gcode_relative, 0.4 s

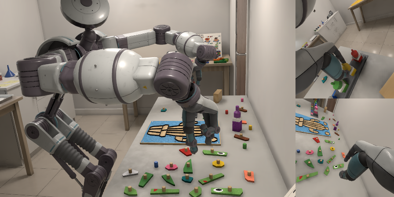R 743 -675 193, 0 0 -100, 62 78 0, 25, tips 21 26 154, 23 89 155, 9 54 93. L 671 269 103, -2 0 -100, 81 -58 -1, 14, tips 22 -35 153, 23 -82 154, 9 -56 78. Base. Camera 766 -1417 557, -21 93 -29, 98 20 -8

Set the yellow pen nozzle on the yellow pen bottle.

T2 G91 G1 X2.2 Y2.0 Z-0.2 A0.2 B-1.1 C37.9 S18.6
T2 M100 (thumb) -0.4 3.4 -0.5
T2 M100 (index) -1.0 -3.4 0.5
T2 M100 (middle) 0.0 0.5 2.5
